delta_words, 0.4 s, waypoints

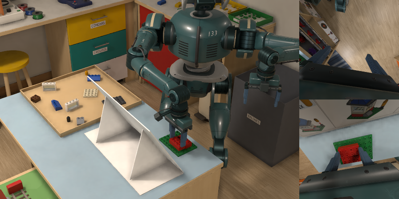R 106 1037 1276, 0 100 0, -57 0 82, 57. L 445 948 1403, 0 100 0, 98 0 -18, 110. Base. Camera 1079, 0 55 83, 100 0 0

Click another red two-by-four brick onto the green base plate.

R down 8 close 10 B500500500
